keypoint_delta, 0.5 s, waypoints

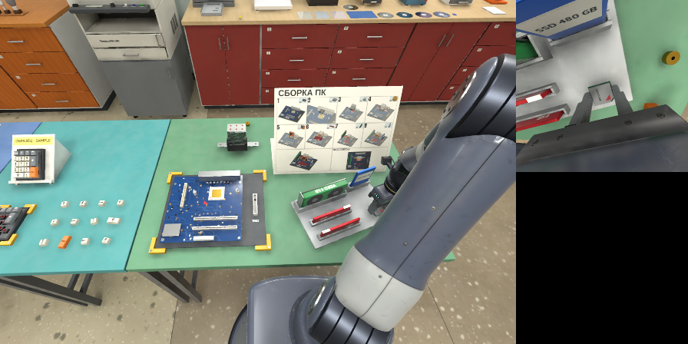R 385 657 367, 0 100 2, 94 -1 35, 39. Base. Head 0 52. Camera 689, 0 79 62, 100 0 0

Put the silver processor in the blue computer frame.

R499461500505501501496501498 B500500500
